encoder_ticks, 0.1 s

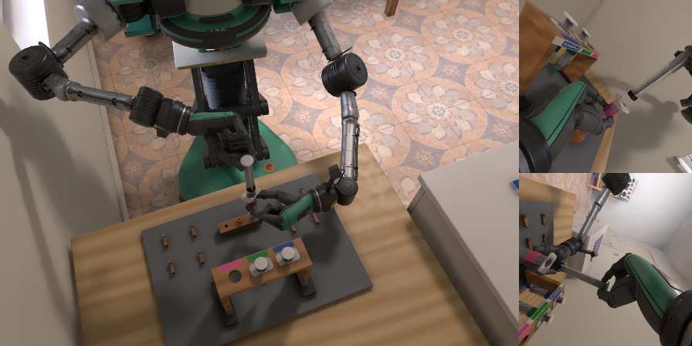R joints 93 49 -76 105 111 -30 -100, 572 7 301, 81 44 -37, -48 88 -1, 5, tips 15 33 124, 16 61 125, 7 45 62, -10 43 56, -21 39 53. L joints 59 23 -50 51 139 -67 -10, 579 15 129, -52 -85 -8, -85 53 -2, 8, tips 15 -31 124, 15 -65 125, 6 -44 64, -10 -42 57, -21 -38 54. Torso joints 230. Base. Camera 1027 -22 1000, -52 6 -85, 17 98 -3
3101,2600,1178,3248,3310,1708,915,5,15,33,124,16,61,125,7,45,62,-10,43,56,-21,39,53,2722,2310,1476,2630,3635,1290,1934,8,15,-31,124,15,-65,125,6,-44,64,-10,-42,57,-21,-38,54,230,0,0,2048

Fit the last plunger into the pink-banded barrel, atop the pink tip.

3096,2603,1175,3252,3303,1711,913,0,17,47,119,18,45,119,7,45,62,-10,44,56,-20,39,54,2720,2309,1477,2629,3634,1291,1932,0,17,-49,118,17,-48,120,6,-44,64,-10,-42,57,-20,-38,54,230,0,0,2048
